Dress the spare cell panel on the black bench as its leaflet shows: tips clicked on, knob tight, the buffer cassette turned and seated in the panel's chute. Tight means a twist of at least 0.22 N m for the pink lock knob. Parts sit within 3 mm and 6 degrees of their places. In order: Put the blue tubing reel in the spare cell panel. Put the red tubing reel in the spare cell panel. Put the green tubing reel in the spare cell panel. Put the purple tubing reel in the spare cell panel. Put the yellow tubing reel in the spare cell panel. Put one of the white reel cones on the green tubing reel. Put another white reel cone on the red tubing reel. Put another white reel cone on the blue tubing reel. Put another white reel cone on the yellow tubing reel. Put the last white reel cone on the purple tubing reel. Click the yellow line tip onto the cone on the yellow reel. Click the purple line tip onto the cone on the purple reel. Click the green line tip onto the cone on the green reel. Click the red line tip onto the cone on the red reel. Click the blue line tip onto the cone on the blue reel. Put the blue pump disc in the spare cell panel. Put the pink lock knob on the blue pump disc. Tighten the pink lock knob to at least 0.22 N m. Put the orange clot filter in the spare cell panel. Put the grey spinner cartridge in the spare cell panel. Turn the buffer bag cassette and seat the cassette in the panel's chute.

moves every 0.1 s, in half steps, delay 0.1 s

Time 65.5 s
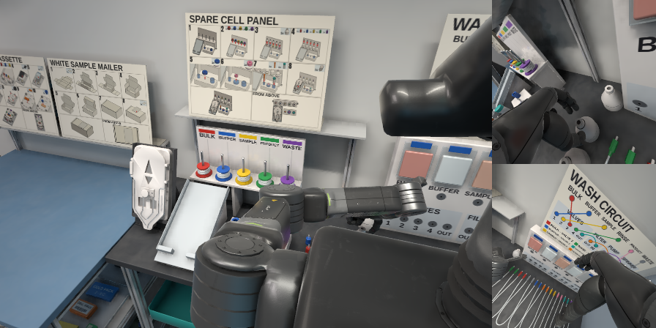C532 R637554380499600500532501595096t515488623i521606624m504606625r487607622l472604602e670556313 L583663426510599513564503423040t515481624i524427625m506425625r490460566l479461560e516611385

L498512499t500496500i500505500m500504500
L498506499t500496500i500505500m500504500
Lt500496500i500505500m500504500
Lt500496500i500505500m500504501
Lt500496500i500505500m500504501
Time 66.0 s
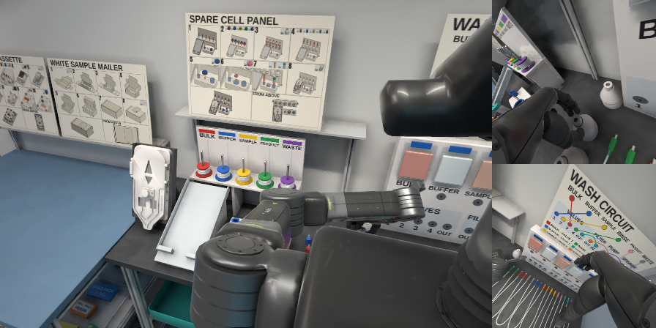C532 R637554380499600500532501595096t515488623i521606624m504606625r487607622l472604602e670556313 L583666426510599513564503423026t515475624i524435625m506432625r490460566l479461560e517612384

Lt500496500i500505500m500504500
Lt500496500i500505500m500506500
Lt500496500i499505500m500506500
Lt500496500i499505500m500505500
Lt500501500i500501500m500506500
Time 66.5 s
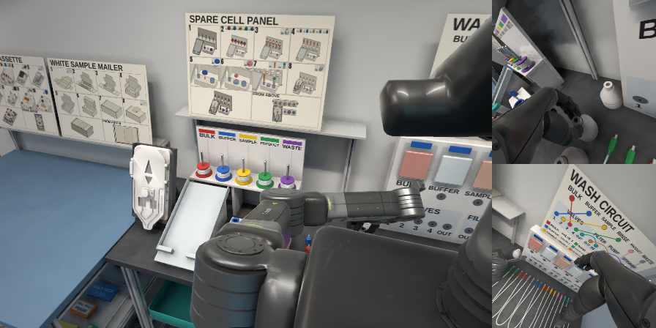C532 R637554380499600500532501595096t515488623i521606624m504606625r487607622l472604602e670556313 L583666426510599513564503423015t515470624i524441626m506439626r490460566l479461560e517612384

Lt500499500i500502500m500501500
L494482499t500494499i499503499m500502499l500500499
L488454501t501489497i499505498m500502498r500500497l500500497
L471426509499500502500t501493498i499503499m500501499l501500497e474464522
L444416517499498502500t501493498i500503499m500503499r500500497e453458529
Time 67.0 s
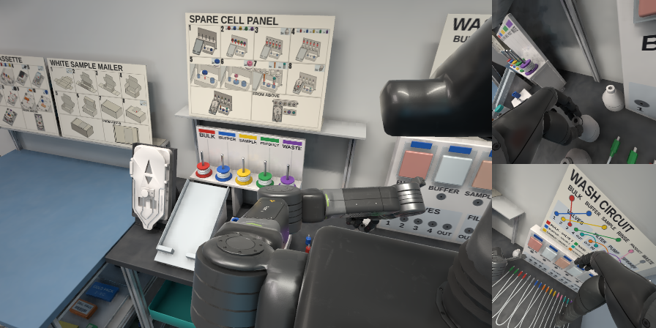C532 R637554380499600500532501595096t515488623i521606624m504606625r487607622l472604602e670556313 L581661426510599513564503423013t515469624i524443626m506440625r490459564l478461558e515611385

L421416522499496504500t501493498i499504498m500504498r500500497l501499498e437458529
L411420525499496504500t501492498i499506498l500500498
L411420525497496505500t501491498m500505498r500500497l500500498
L411422525497496505500t501489497r500500497l500500498e432448518
L413422524497496505500i499506498m499505498l500499498e430424518
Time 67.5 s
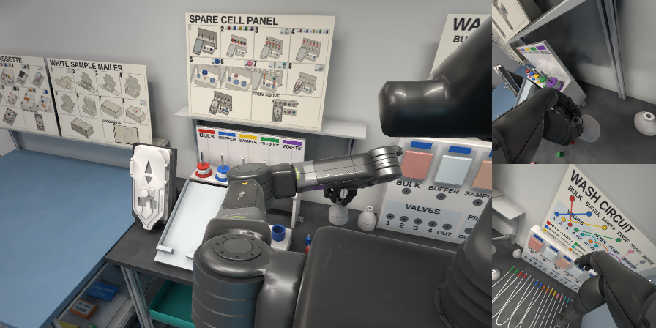C532 R637554380499600500532501595096t515488623i521606624m504606625r487607622l472604602e670556313 L562641432507599512566504425012t515469624i524443625m507441625r490460560l479460555e500601391

L414422526497496505500t501490497i499505498r500499497l500499498e429404514
L412420527497496505500t502492498l500499498e430400506
L411420525497496505500t502491497e434400497
Re500498500 L411420525497496505500t502492498r500499499l500499499e436400488
L411420525497494505500t501493498m500504498e441414483
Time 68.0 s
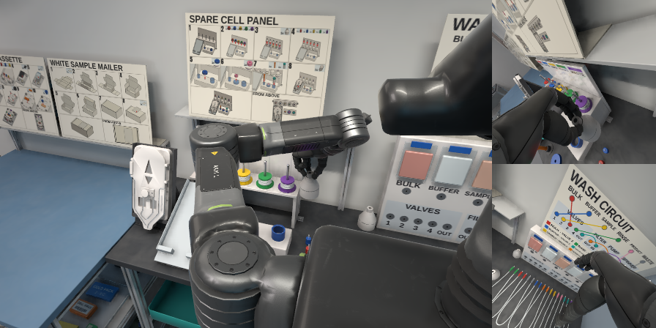C532 R637554380499600500532500595096t515488623i521606624m504606625r487607622l472604602e670556313 L540621439502599510568506427012t515469624i524443625m506441625r490459557l478459552e482579394

L412424527r500499499e444440480
L411426533499496504500i499504499r499499499
L413442549m500503499
L422464571499498502500
L438488580
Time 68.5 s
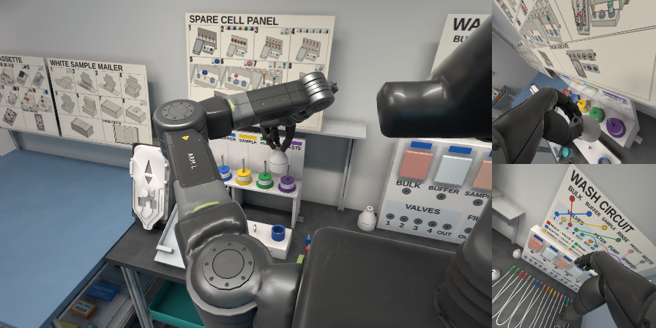C532 R637554380499600500532500595096t515488623i521606624m504606625r487607622l472604602e670556313 L519605449499600508570507429012t515469624i524443626m506441625r490458556l478458551e468565389

L466510574
L489518550502500501500t501491498i498506498m500504498
L501512522t501490498
Lt501489498i498507498m500505498
Lt500493498i499505498m500503498
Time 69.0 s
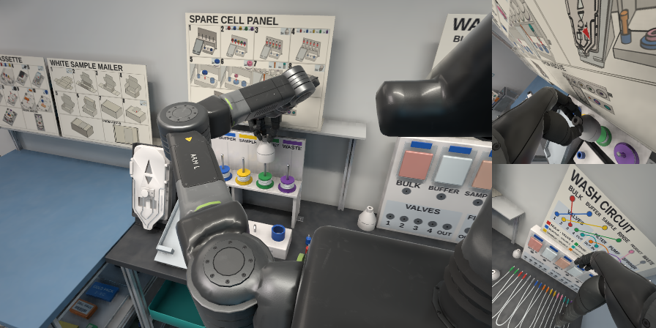C532 R637554380499600500532501595096t515488623i521606624m504606625r487607622l472604602e670556313 L512607462498600508570507429012t515469624i523443626m506441625r489458556l478458551e469567390

hold
hold
Lt501492498m500503499
hold
L501498498
